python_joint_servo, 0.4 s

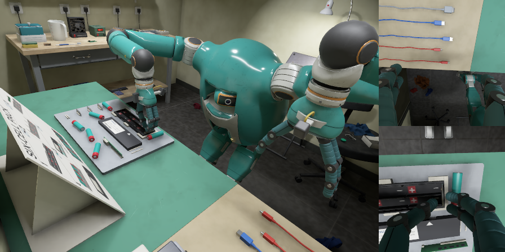R joints 112 62 -72 117 97 -83 -10, 442 -85 873, 0 11 -99, -1 99 11, 13, tips 0 -16 145, 12 14 146, -12 15 146. L joints 153 103 -105 100 -69 104 -63, 441 419 1037, 0 0 -100, 0 -100 0, 126, tips 0 75 145, 12 -74 147, -12 -74 147. Torso joints 370. Base. Camera 855 503 1324, -63 -58 -52, -72 69 10
right.servo_j([1.955, 1.076, -1.252, 2.049, 1.696, -1.453, -0.170])
right.gripper.move(0.013)
right.move_thumb(0.000, -0.016, 0.145)
right.move_index(0.012, 0.014, 0.146)
right.move_middle(-0.012, 0.015, 0.146)
left.servo_j([2.677, 1.806, -1.834, 1.751, -1.205, 1.818, -1.095])
left.gripper.move(0.126)
left.move_thumb(0.000, 0.075, 0.145)
left.move_index(0.012, -0.074, 0.147)
left.move_middle(-0.012, -0.074, 0.147)
torso.move(0.370)
base.move(0.000, 0.000, 0.000)

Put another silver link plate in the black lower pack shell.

right.servo_j([1.910, 1.197, -1.198, 1.940, 1.767, -1.530, -0.755])
right.move_thumb(0.000, -0.016, 0.146)
right.move_middle(-0.012, 0.014, 0.146)
